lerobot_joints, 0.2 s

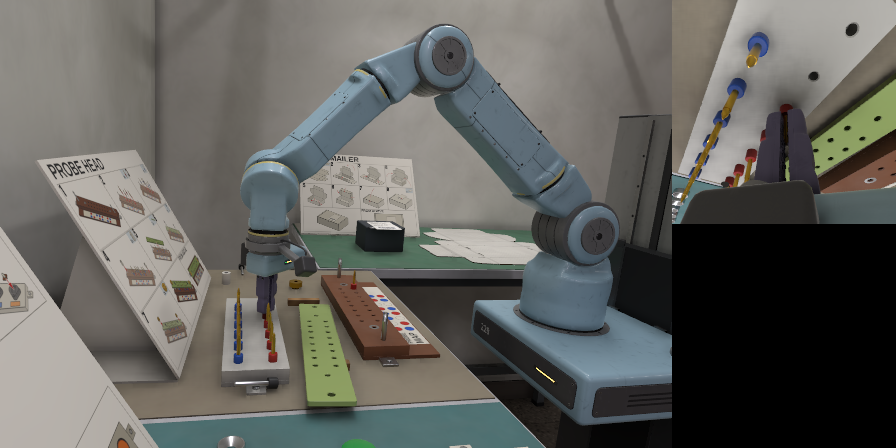R joints 1 44 4 92 -18 52 37, 624 18 46, 0 0 -100, -71 -70 0, 4. Torso joints 449. Base. Camera 680 713 306, -22 -96 -17, -97 22 7
{"j1.pos": 0.7, "j2.pos": 44.1, "j3.pos": 4.0, "j4.pos": 91.6, "j5.pos": -17.8, "j6.pos": 51.7, "j7.pos": 37.1, "grip.pos": 5, "t1.pos": 448.6, "forward.pos": 0.0, "left.pos": 0.0, "turn_left.pos": 0.0}

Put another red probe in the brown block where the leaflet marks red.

{"j1.pos": 0.8, "j2.pos": 42.8, "j3.pos": 4.0, "j4.pos": 91.6, "j5.pos": -18.0, "j6.pos": 53.1, "j7.pos": 36.5, "grip.pos": 0, "t1.pos": 448.7, "forward.pos": 0.0, "left.pos": 0.1, "turn_left.pos": 0.0}
